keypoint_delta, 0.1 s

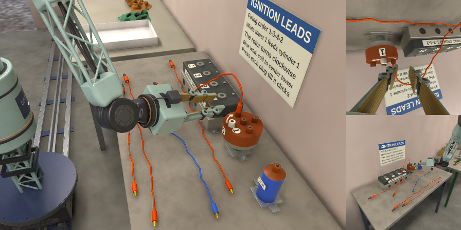R 129 529 692, 79 31 53, -44 -32 84, 38. Camera 712, 0 64 77, 100 0 0

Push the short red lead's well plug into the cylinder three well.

R490493516480522518488510506
